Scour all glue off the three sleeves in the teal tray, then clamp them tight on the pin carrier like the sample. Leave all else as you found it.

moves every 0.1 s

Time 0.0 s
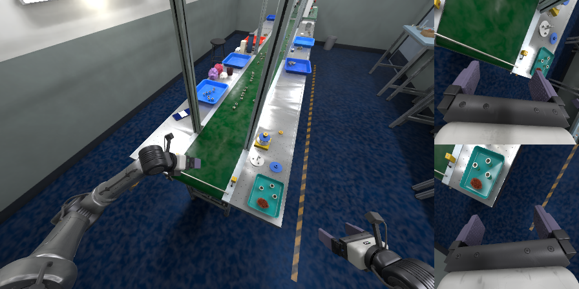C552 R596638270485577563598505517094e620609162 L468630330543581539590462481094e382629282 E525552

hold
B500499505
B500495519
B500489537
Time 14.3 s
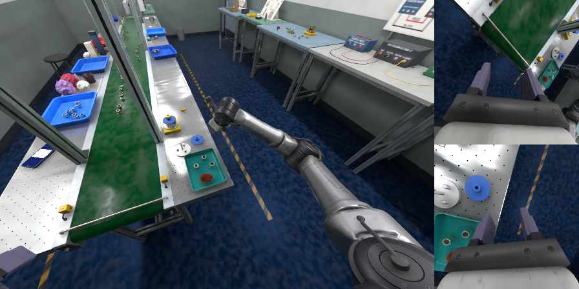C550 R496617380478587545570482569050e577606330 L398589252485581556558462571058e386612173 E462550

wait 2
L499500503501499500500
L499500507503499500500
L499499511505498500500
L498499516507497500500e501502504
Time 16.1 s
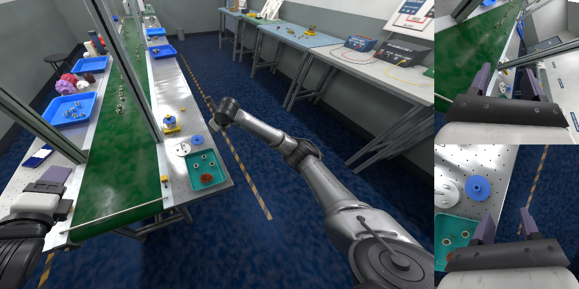C550 R496617380478587545570482569050e577606330 L400578297468517593556424533058e393620193 E462550

L532471540526509512500e509501526
L538467538525512513500e508498528
L544467535523515515500e508495530
L552470532522517517500e508493531
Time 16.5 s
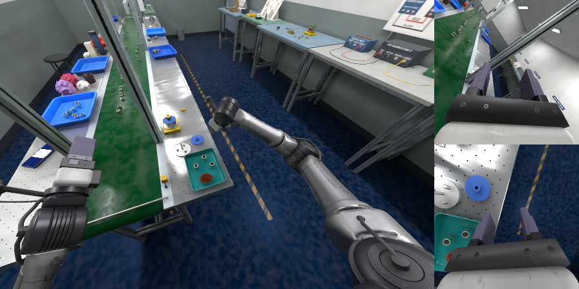C550 R496617380478587545570482569050e577606330 L415565313484478596572431496058e397619204 E462550

L560474528520520519500e508490531
L567480524518522521500e508488531
L572488520515524523500e509486531
L576498515512525525500e510485530
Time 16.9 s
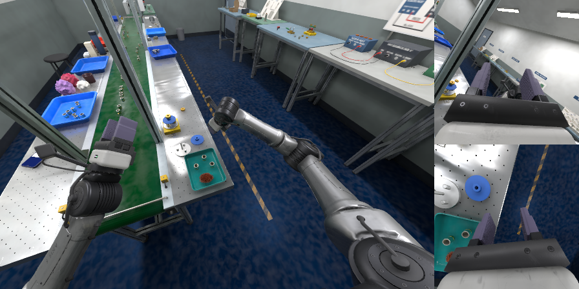C550 R496617380478587545570482569050e577606330 L442556323523455586581460458058e400614218 E462550

L578508511509526527500
L576518508506526529500e511482529
L570526504503525529500e511481528
L563534502499524530500e511479527
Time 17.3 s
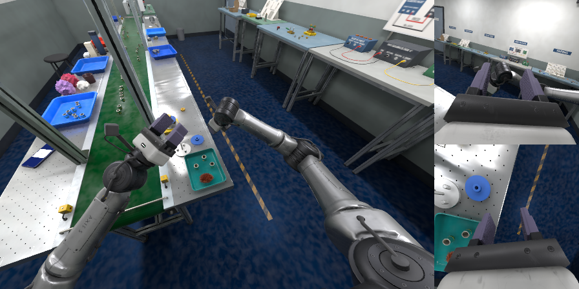C550 R496617380478587545570482569050e577606330 L474563327568466565569497427058e405607230 E462550

L555540500497523532500e511477526
L546545499495521533500e512477525
L535549498492519533500e512478522
L524551497491516533500e512478521
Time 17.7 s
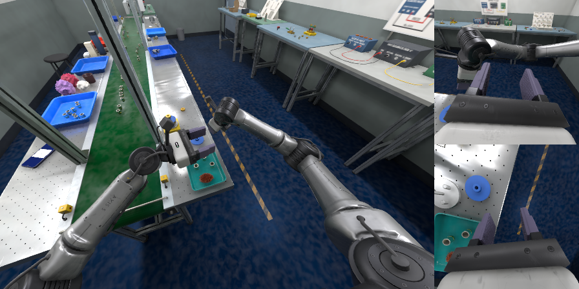C550 R496617380478587545570482569050e577606330 L494581327591507541539517410058e411599240 E462550

L514550497490513533500e512478519
L505547498489511532500e512478517
L498543498489508531500e513481516
L491539498490506530500e512482514
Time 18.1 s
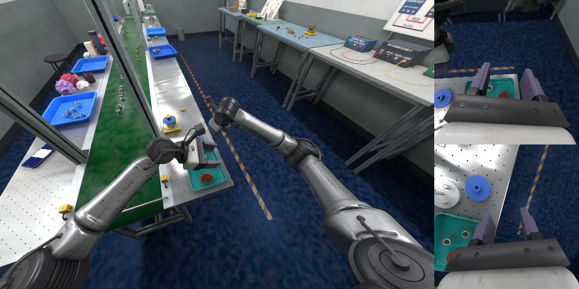C550 R496617380478587545570482569050e577606330 L497601326582553522516515402058e416591247 E462550

L486533499491504528500e511484512
L483527499491503526500e511482512
L482523499492501524500e510486510
L482517500493500521500e509487508
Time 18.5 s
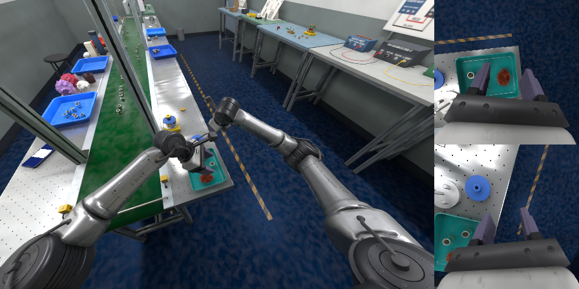C550 R496617380478587545570482569050e577606330 L490613325557582510507507401058e420584252 E462550

L482513500494500518500e508489507
L484509500495500516500e507491505
L487507500496499513500e506492505
L490504500497499510500e504496502
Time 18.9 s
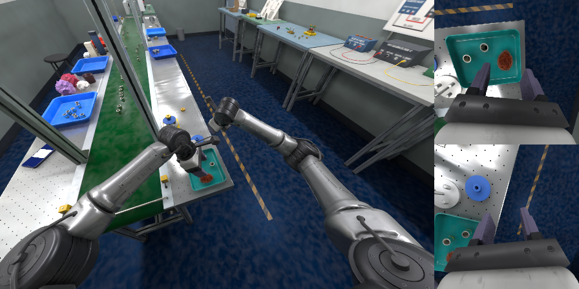C550 R496617380478587545570482569050e577606330 L483618325536593504507501400058e423580254 E462550

L493503500498499506500e502497501
L497501500499500503500e501499500
L499501500500500501500e500499500
hold
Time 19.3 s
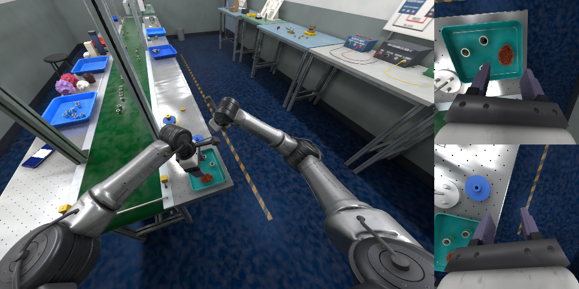C550 R496617380478587545570482569050e577606330 L482619325531595502508500400058e424580255 E462550

hold
hold
L502509500499499505489
L504519501499497511500
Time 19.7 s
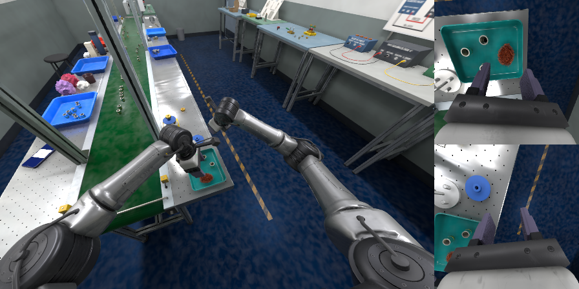C550 R496617380478587545570482569050e577607330 L482620325528596502508500400058e425580255 E462550

L507528502498496517500
L507532502498495519500
L506531501498496516500
L503526500499497511500
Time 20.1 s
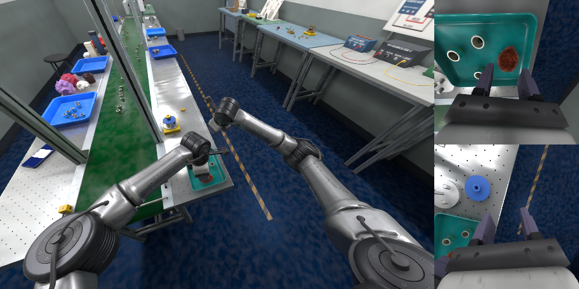C550 R496617380478587545570482569050e577607330 L484633326505600500515500401047e434580260 E462550

L501520500
L500516500
L500513500500500500500
L500512500500500500460
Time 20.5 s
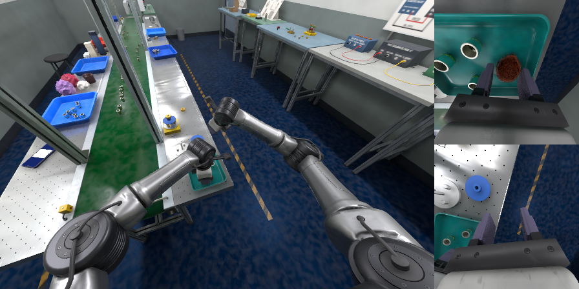C550 R496617380478587545570482569050e577607330 L485640326500600500516500401047e437583260 E462550

L500508500500500500460
L500503500500500500460
hold
hold
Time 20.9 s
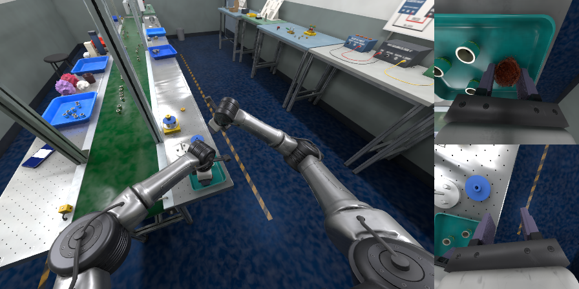C550 R496617380478587545570482569050e577607330 L484642326500600500516500401037e437584260 E462550

L500499500500500500463
hold
hold
L500500500
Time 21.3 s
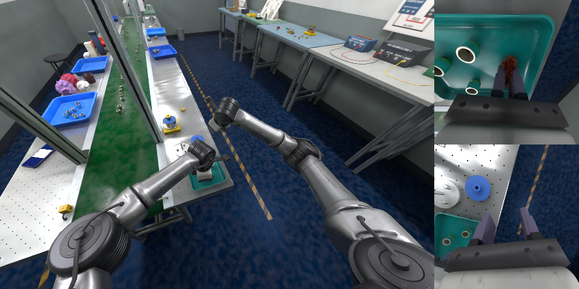C550 R496617380478587545570482569050e577607330 L485642326500600500516500401008e437584260 E462550

hold
hold
hold
L500490500
L500478500
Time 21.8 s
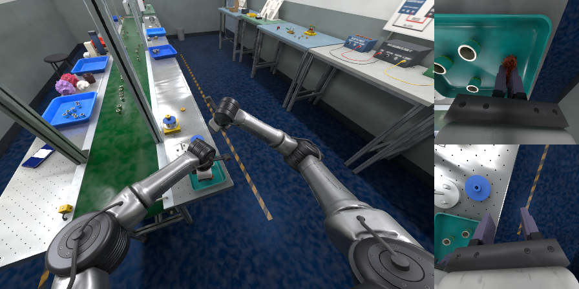C550 R496617380478587545570482569050e577607330 L485639326500600500516500401008e437583260 E462550

L498465500499496497500
R499500500500499499488 L496458500498492492500
R497501495498494497500 L492455500496485484500
R495502489496487494500 L490458500495480478500
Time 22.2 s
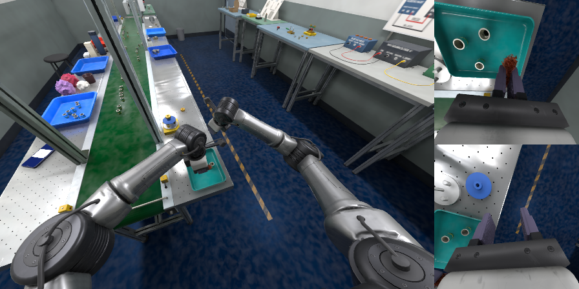C550 R496617378478588542565482574050e576606330 L482622326516599498531493405008e432577259 E462550

R492504483494479491500 L488461501495477475500
R490505478492473488500 L488463501494476474500
R490506475491470486500 L488463502494475474500
R490505474490468486500 L488463502494476474500
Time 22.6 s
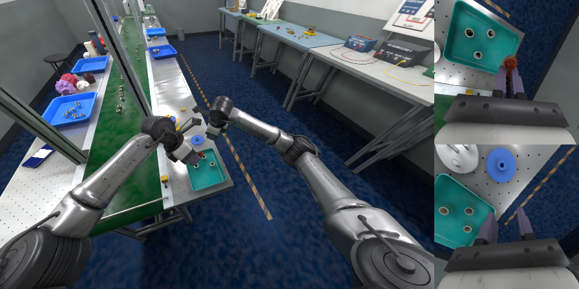C550 R492620369481595523528483594038e573604332 L478606326551586502555470422008e421578253 E462550

R489506473490467485500 L487464502493477474500
R489508472490467485500e482487507 L486467502491478473500
R488512471491470486500e485480508 L486471502488481472500
R489516471492474488500e488480507 L486475502486483471500
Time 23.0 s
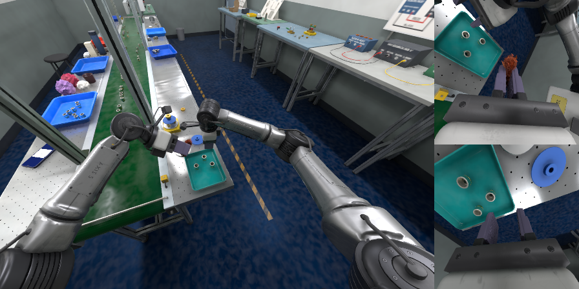C550 R487624357496600504481495598038e566598334 L472592327578561510556438446008e413583247 E462550

R491517476495484493500e491491503 L486479501484486471500
R493516483497493497500e494501500 L485482501482489471500
R496510491 L485484501482491470500
L485486501481492470500
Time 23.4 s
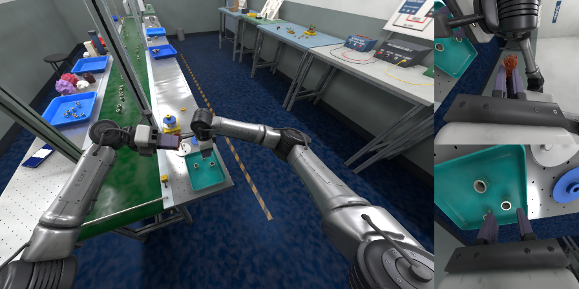C550 R484629351500600500470500595038e563596335 L465584327595527513530408473008e411591244 E462550

L484488502481493470500
L484489502481494471500
L484491502481495470500
L484491501481496470500
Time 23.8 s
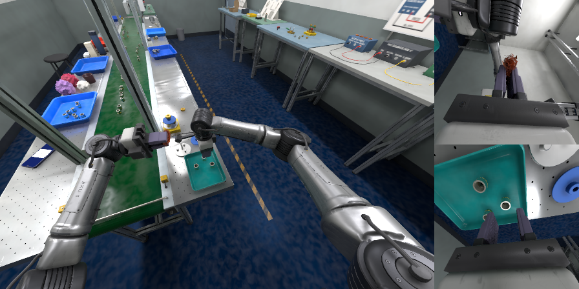C550 R484629351500600500470500595038e563596335 L458579328598490519489401502008e412601240 E462550

L485493502483497473500
L486494502485498477500
L489496502489498483500
L493497501493498489500
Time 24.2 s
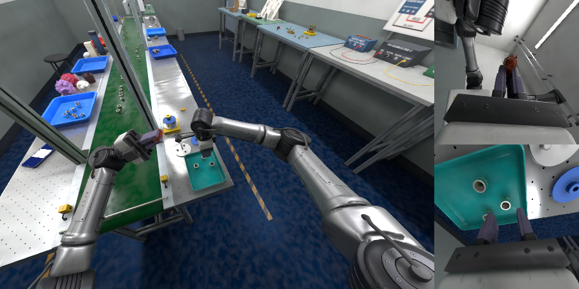C550 R484629351500600500470500595038e563596335 L453577329590466526460410520008e414609237 E462550

L497499500496499494500
hold
hold
hold
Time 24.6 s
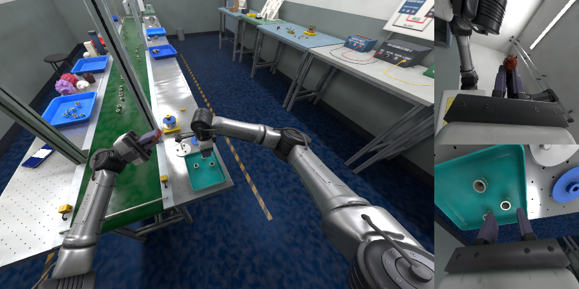C550 R484629351500600500470500595038e563596335 L453577329589463527457412522008e414611236 E462550

R497509499 L500500500
R495517497
R495519497
R497516498
